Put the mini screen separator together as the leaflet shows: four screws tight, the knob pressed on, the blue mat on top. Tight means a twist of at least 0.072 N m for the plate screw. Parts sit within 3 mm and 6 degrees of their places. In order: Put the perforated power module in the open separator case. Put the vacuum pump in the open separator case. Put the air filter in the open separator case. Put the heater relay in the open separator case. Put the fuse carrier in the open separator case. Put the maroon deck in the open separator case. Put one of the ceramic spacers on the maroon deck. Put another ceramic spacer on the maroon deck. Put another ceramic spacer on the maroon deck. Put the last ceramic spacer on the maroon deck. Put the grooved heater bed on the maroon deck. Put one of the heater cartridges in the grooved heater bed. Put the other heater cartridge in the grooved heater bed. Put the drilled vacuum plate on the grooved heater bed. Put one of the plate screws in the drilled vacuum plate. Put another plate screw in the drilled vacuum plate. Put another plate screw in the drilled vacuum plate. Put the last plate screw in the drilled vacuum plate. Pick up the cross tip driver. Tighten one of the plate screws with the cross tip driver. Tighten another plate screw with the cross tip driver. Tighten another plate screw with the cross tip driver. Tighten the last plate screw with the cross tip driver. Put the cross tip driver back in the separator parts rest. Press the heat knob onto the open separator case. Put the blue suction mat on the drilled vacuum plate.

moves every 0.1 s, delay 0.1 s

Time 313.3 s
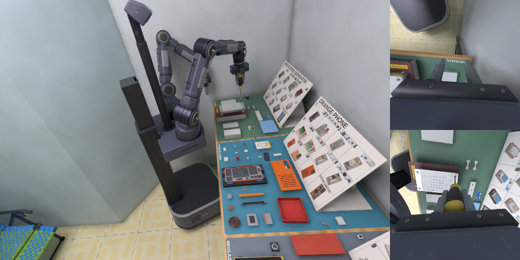C534 R552633554500600500594500534029e503554496 L495660601500600500505500600044e436549603

R499498499500440500500
R499499499500440500500
R499499499500440500500
R499499499500440500500
R499499499500440500500
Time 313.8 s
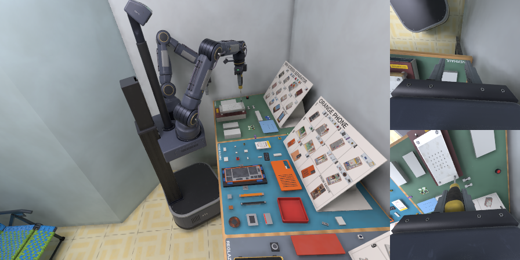C534 R552633554500600500515500599029e508556492 L495660601500600500505500600044e436549603

R499499499500440500500
R499500499500441500500
R499500500500440500500
R499499500500439500500
R499499499500440500500
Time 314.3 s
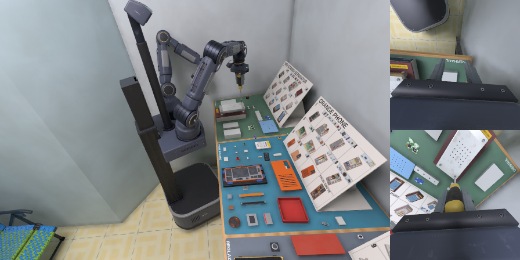C534 R552633555500600500421500561029e513559488 L495660601500600500505500600044e436549603

R499499498500439500500e513509492
R499500499500440500500
R499500499500440500500
R499499499500440500500
R499499499500440500500
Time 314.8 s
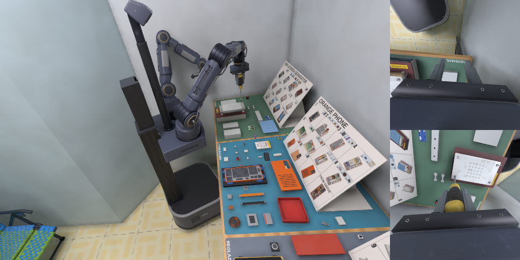C534 R552633554500600500409500459029e518563484 L495660601500600500505500600044e436550603

R499499499500440500500
R499499499500440500500
R499500499500445500500
R499503499501463500500
R499506499501489500500
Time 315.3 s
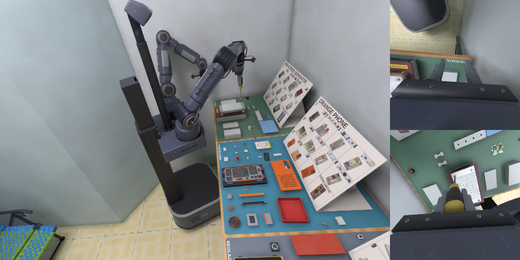C534 R552633554500600500480500402029e522566482 L495660601500600500505500600044e436550603

R499505499500521500500
R499502500500546500500e496496505
R499502500500559500500
R499502500500560500500
R499502499500560500500
